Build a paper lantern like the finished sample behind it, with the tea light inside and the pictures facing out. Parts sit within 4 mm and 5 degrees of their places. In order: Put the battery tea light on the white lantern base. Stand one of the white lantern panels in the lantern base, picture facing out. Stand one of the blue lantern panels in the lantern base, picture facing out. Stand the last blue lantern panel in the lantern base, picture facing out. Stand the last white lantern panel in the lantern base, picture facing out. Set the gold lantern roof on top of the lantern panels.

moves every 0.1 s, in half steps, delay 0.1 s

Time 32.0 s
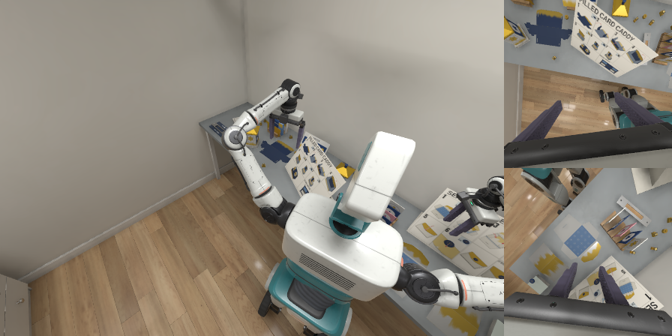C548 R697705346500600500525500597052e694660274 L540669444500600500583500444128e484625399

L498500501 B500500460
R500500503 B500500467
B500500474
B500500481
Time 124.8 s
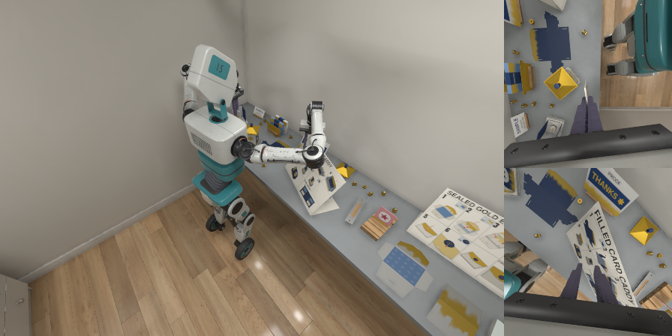C548 R579713482500600500596500471029e565662411 L470703563500600500432500427002e398639587

hold
hold
hold
R512480503504506499517 L501500527500490500500
R531462507506514498500 L502500557500480500500
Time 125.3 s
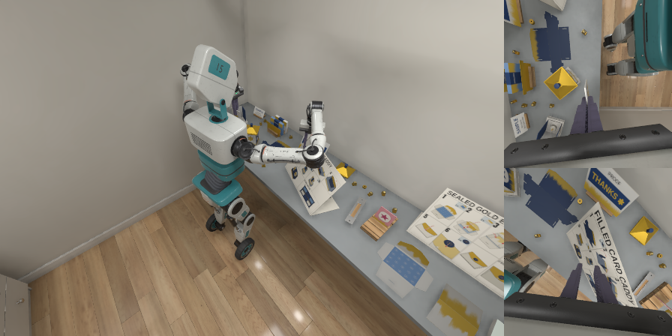C548 R579713483500600500596500471029e565662411 L469703563500600500432500427002e398639587

R559462514509520495500 L500502581500472500500
R585476517511522494500 L501502596500468500500
R598490518509522495500 L503502604500466500500e492512506
R602500520509522495500 L503504604503464500500e501508504
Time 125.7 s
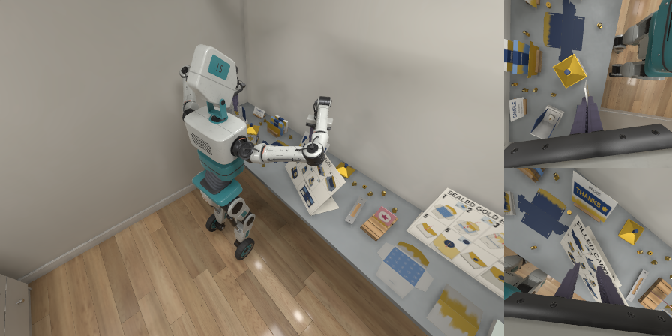C548 R591706485503600506591500458046e565660413 L469703579500600499447499415002e395643589

R600510521509522493500 L503506604503464500500e507508505
R600520518511522491500 L503508604503464500500e512510506
R599528519511522491500 L503508604503464500500e518508506
R598536518508522491500 L503512604503464500500e525510509
